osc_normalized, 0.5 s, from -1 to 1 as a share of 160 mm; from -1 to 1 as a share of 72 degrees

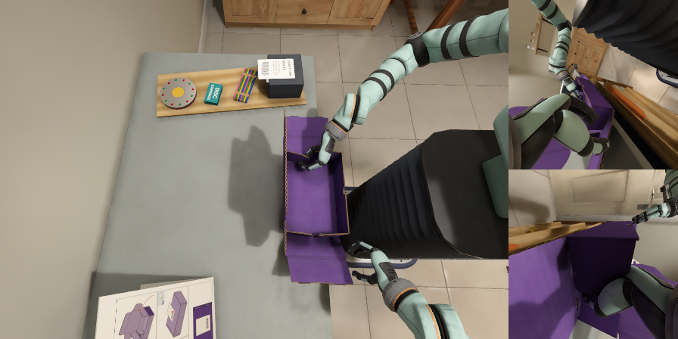R 451 -110 824, 71 0 -70, 1 100 0, 0, tips 14 39 100, 17 48 103, 3 47 102. L 348 177 891, 40 -1 -91, 1 100 -1, 33, tips 12 -17 105, 17 -62 105, 4 -62 105. Base. Camera 592 174 1533, 1 -33 -94, -100 -2 0

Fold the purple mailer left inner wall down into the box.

[-0.002, 0.003, 0.001, 0.000, 0.000, 0.000, 1.00, 0.000, 0.000, 0.000, 0.000, 0.000, 0.000, 0.000, 0.000, 0.000, -0.109, 0.387, -0.087, -0.002, -0.235, 0.000, 0.17, 0.000, 0.000, 0.000, 0.000, 0.000, 0.000, 0.000, 0.000, 0.000, 0.000, 0.000, 0.000]
